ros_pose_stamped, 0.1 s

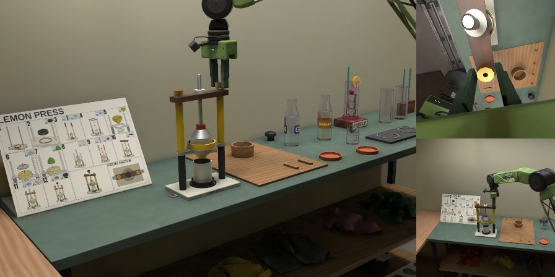R 910 100 301, 0 0 -100, 79 -62 0, 35. Base. Camera 626 1560 536, 21 -94 -25, -98 -21 -3
pose: {position: {x: 0.9097, y: 0.1001, z: 0.3006}, orientation: {x: 0.899, y: 0.437, z: 0.001, w: 0.000}}
gripper: {position: 0.0353}
base: {forward: 0.0000, left: 0.0000, turn_left: 0.000}

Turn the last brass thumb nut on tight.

pose: {position: {x: 0.9097, y: 0.1001, z: 0.3006}, orientation: {x: 0.807, y: 0.590, z: 0.001, w: 0.000}}
